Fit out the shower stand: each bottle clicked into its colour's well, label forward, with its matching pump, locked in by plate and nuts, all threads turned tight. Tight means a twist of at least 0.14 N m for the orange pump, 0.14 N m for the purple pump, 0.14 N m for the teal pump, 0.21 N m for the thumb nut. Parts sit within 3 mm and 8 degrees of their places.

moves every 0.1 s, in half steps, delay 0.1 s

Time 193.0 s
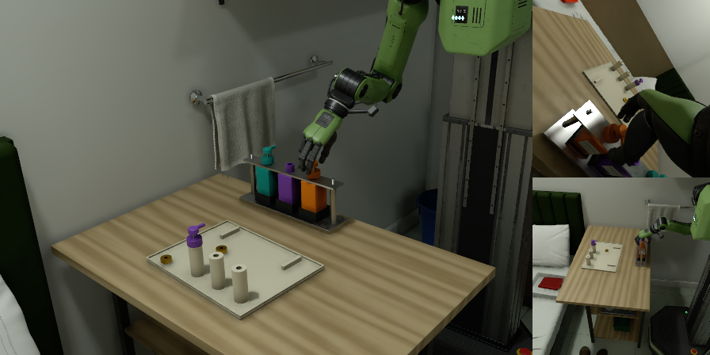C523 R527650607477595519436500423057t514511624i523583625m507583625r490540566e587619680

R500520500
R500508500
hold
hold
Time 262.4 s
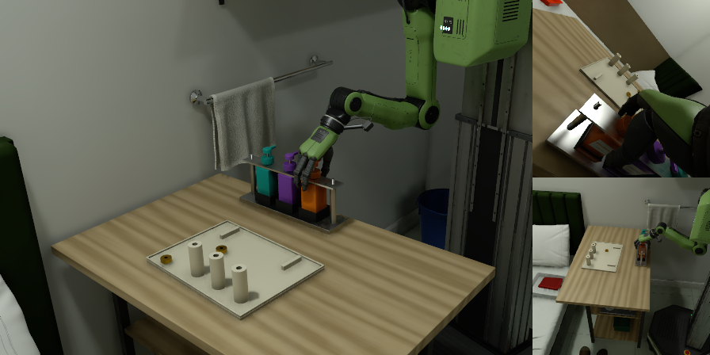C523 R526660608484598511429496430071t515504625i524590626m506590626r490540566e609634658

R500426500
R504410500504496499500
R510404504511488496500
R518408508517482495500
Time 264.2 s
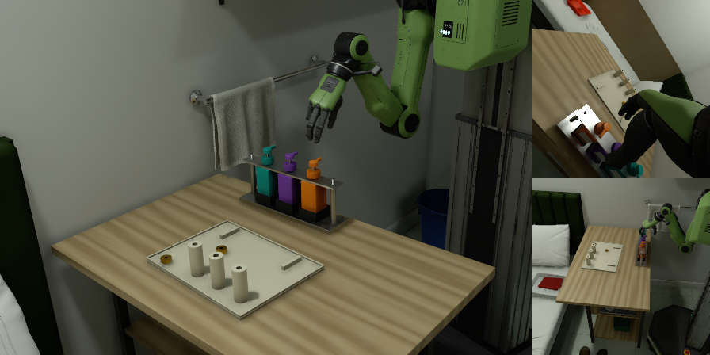C523 R533630612483596522443508418072t515503625i524590626m506591626r490540566e591635645

R499522498e497522499
hold
hold
hold
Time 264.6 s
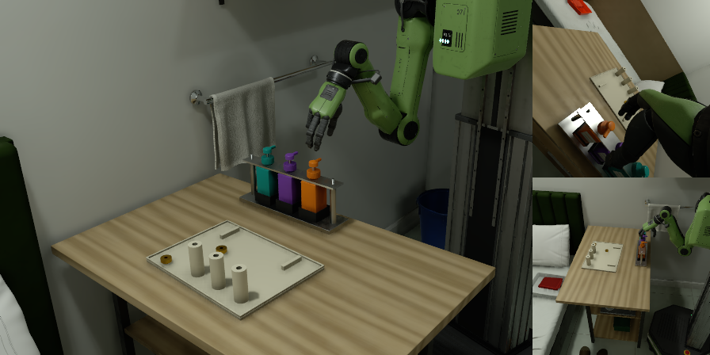C523 R533633611483596522443508418072t515503625i524590626m506591626r490540566e591641645

hold
hold
R500500500 B498500495
B494500484
B490500471
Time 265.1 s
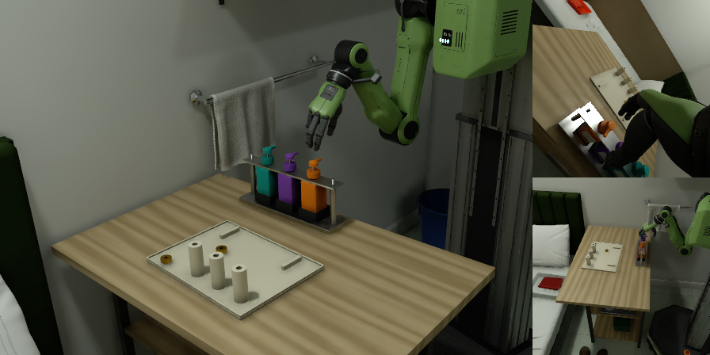C523 R533634612483596522442508419072t515503625i524590626m506591626r490540566e591640645

R503498503 B486501458
B483501448
R501500502 B480501439
R501500502 B477501432
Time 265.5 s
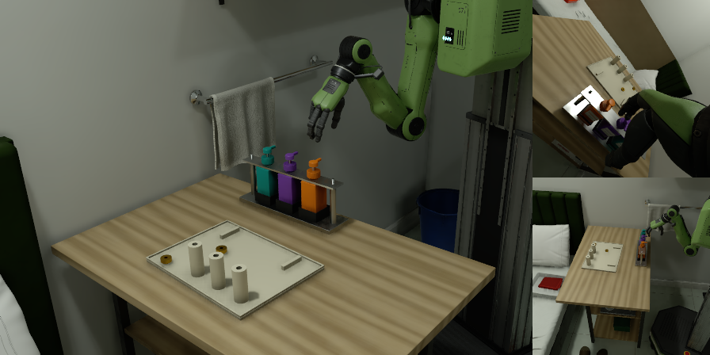C523 R538633629486596524432508427072t515503625i524590626m506591626r490540566e598640653

B475502425
B473502420
R503500501500500500500 B473502419
B472502419
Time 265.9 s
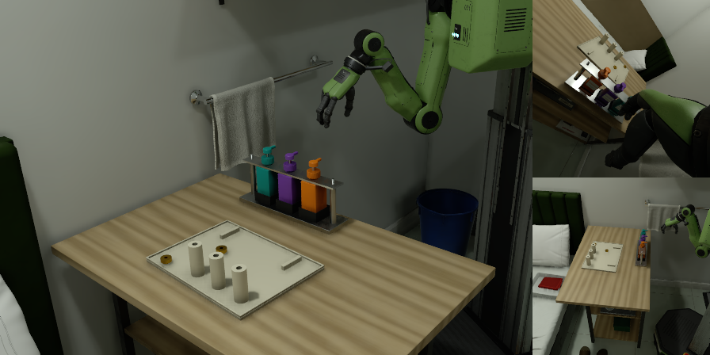C523 R550633656491596526418508443072t515503625i524590626m506591626r490540566e613640666

B473502420
B474502423
B476502428
B478502435
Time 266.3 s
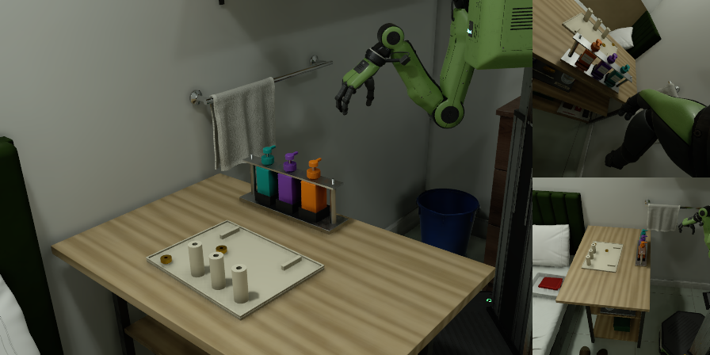C523 R569633680498596528407508463072t515503625i524590626m506591626r490540566e633640676

B481501444
B484501454
R497500499 B488501464
B492501475
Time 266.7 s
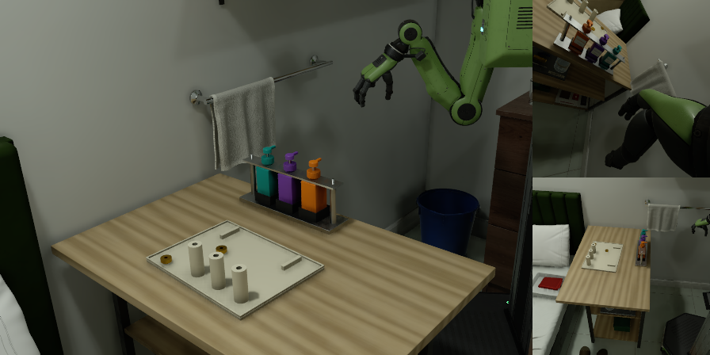C523 R585633694502596528403508478072t515503625i524590626m506591626r490540566e648641680

R497500499 B496501488
B502501492
B510500484
B520500467
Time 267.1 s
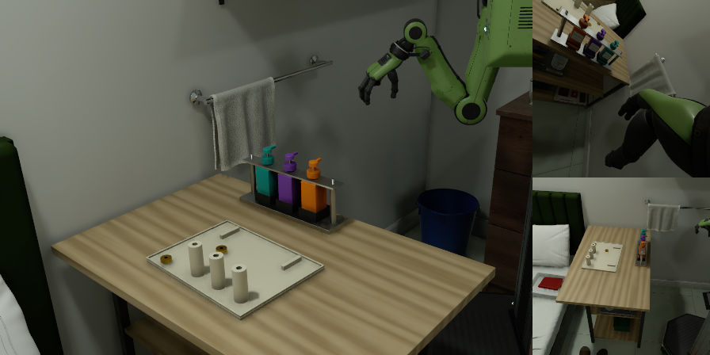C523 R588633697503596527402508482072t515503625i524590626m506591626r490540566e652640680

B528499450
R497502503 B536498438
B541498428
B545497423
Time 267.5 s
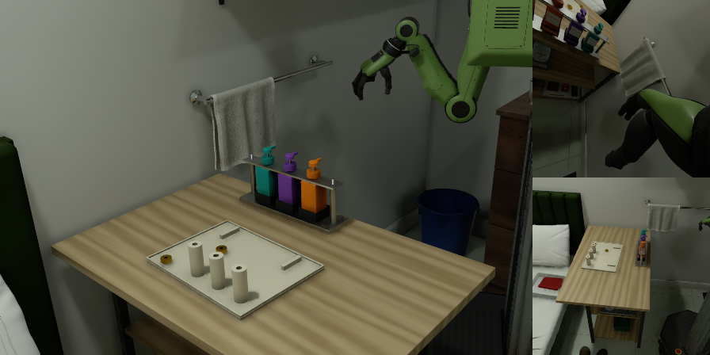C523 R586633713507596527400508496072t515503625i524590626m506591626r490540566e648640686

B546497420
B546497421
B543497427
B538497434
